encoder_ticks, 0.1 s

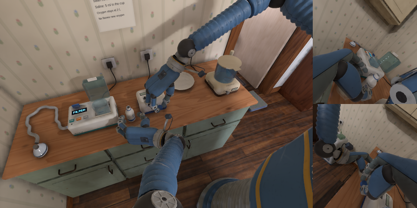R joints 111 40 55 99 -75 -29 -6, 707 -149 947, 3 0 -100, 57 82 2, 15, tips 26 55 197, 41 97 199, 10 94 199, -19 69 90. L joints 89 6 46 88 6 72 28, 842 -53 872, 70 -61 -37, -66 -75 -1, 66, tips 26 -29 198, 42 -121 200, 11 -121 199, -18 -64 106. Torso joints 282. Camera 463 306 1590, 32 -55 -77, -89 -46 -4
3307,2506,2671,3176,1200,1722,1979,15,26,55,197,41,97,199,10,94,199,-19,69,90,3055,2111,2573,3047,2114,2870,2370,66,26,-29,198,42,-121,200,11,-121,199,-18,-64,106,282

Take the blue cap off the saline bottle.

3336,2505,2575,3246,1032,1797,2212,0,29,76,190,39,84,195,10,85,195,-19,69,89,3156,2169,2560,3146,2164,2812,2299,66,26,-29,198,42,-121,200,11,-120,199,-18,-64,106,283
